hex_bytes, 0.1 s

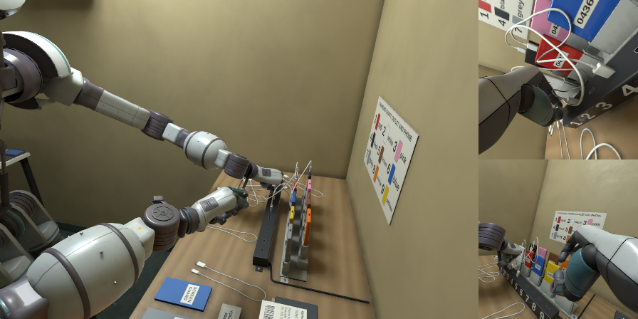R -1 494 668, 44 70 56, 74 -64 21, 9, tips 24 37 133, 26 79 135, 8 54 93. L 169 645 1045, 25 79 56, -96 26 7, 0, tips 19 -49 152, 24 -71 156, 9 -56 79. Base. Camera 718, 1 44 90, 100 -2 0

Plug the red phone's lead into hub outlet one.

800800800800800800EB780080080080080080080080080081080580F8158007DCFEE800800800800800800800800800800800800
